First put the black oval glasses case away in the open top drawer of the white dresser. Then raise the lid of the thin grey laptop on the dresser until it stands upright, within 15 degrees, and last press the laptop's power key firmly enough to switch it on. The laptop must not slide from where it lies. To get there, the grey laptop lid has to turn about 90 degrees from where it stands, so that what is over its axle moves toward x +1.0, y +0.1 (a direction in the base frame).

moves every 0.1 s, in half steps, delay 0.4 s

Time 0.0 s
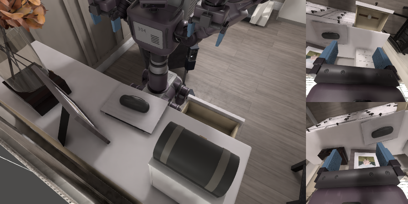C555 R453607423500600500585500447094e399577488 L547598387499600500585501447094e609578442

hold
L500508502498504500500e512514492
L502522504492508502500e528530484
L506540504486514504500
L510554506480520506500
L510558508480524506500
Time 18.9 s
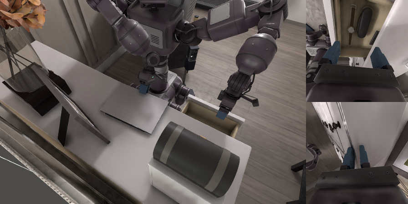C555 R487688399474582449463442427016e445591452 L584682365494599490448488416083e628600438

R498500498
R498498498
R498498496
R498496496
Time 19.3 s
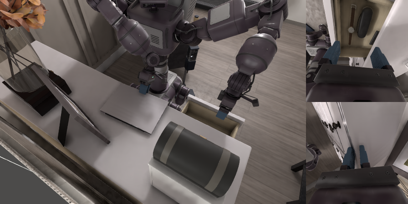C555 R487688399474582449463442427016e445591452 L584682365494599490448488416083e628600438

R498494496
R498490496
R498488496
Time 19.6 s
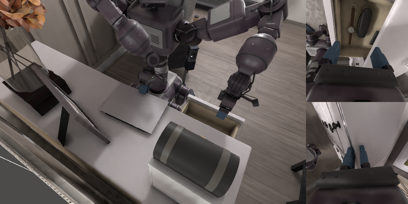C555 R487688398474582449463442427017e444591452 L584682365494599490448488416083e628600438

R498484496
R498480496
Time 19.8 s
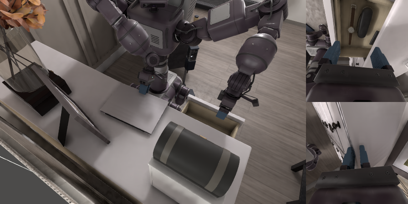C555 R487688398474582449463443427017e444591452 L584682365494599490448488416083e628600438

R498476496
R498474496498500500517
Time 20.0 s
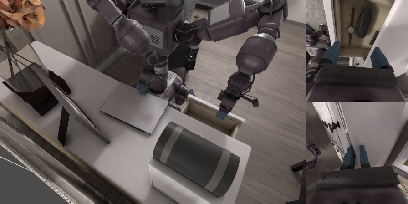C555 R487687398474582449463443427017e444590452 L584682365494599490448488416083e628600438

R498482496
hold
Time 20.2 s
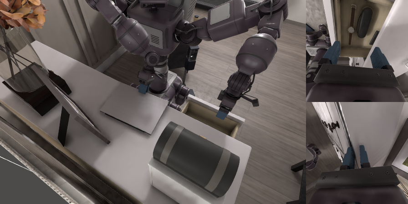C555 R487686398474582449463443427017e444590452 L584682365494599490448488416083e628600438

hold
hold
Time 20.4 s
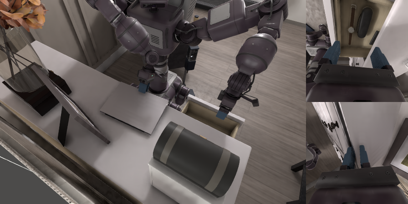C555 R487684398474582449463443427017e443589453 L584681365494599490448488416083e628599438

hold
R500504498494502502500
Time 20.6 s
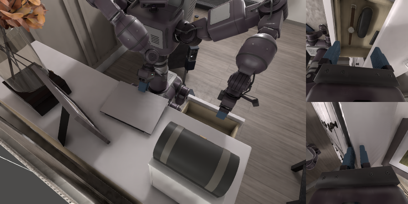C555 R487682397474582448463442427024e442588454 L584681365494599490448488416083e628599438

R498508492490502506500
R494512488
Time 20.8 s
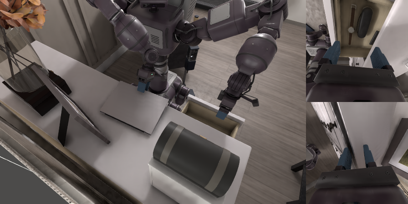C555 R486682397474581448463442427034e442588454 L584682365494599490448488416083e628600438

R492510486496500502500
R492498486
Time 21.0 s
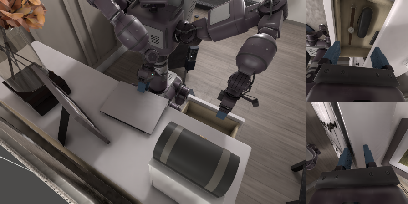C555 R486682397474581448463442428034e442588454 L584682365494599490448488416083e628600438

R494484488
R496468492498500502500e500480514
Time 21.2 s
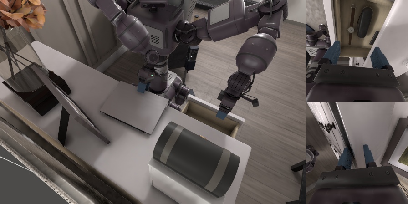C555 R486683396471579445464438430034e444588454 L584682365494599490448488416083e628600438

R496460492496500502500
R494448488494500504500
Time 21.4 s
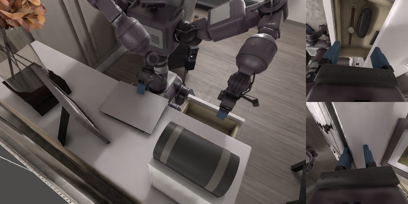C555 R485684395471578445464438431034e444589453 L584682365494599490448488416083e628600438

R492440484490500504500
R490428478486500506500
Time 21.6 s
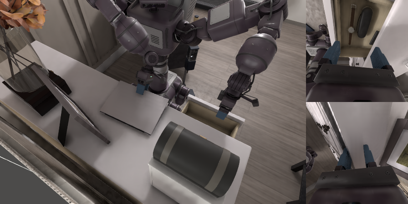C555 R485682394471578445464438431035e444589453 L584682365494599490448488416083e628600438

R488422474484500508500e502464530
R484420466484500508500e504466530
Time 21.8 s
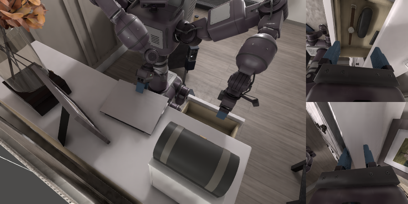C555 R485678393471577443465436431035e444586455 L584681365493599490448488416083e628599438

R478420460482500508500
R474424452480500508500
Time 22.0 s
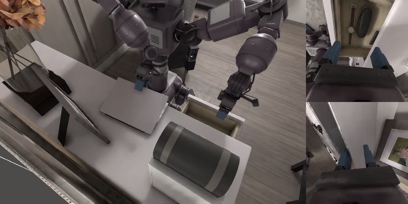C555 R484672392469574441466433434035e444584457 L584682365494599490448488416083e628599438

R472430446480500510500
R470438442482502510500
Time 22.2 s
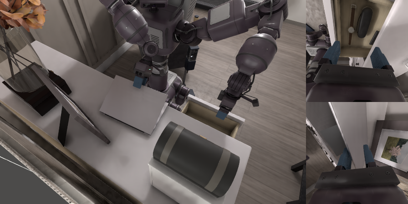C555 R482664389467570437468429438034e444580460 L584682365494599490448488416083e628600438

R468446438484500508500
R468456434488500506500e498506494
